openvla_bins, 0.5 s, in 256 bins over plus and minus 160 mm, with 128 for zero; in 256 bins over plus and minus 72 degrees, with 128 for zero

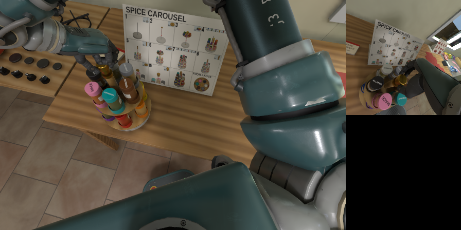R -194 -137 440, -1 41 91, 75 -60 28, 25, tips 13 26 124, 25 67 125, 7 66 125, -10 41 58, -22 41 53. Base. Head -17 66. Camera 643, 0 -41 -91

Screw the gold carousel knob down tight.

128 127 129 128 163 206 28 128 128 128 128 128 128 128 128 128 128 129 127 128 129 127 128 128 128 128 128
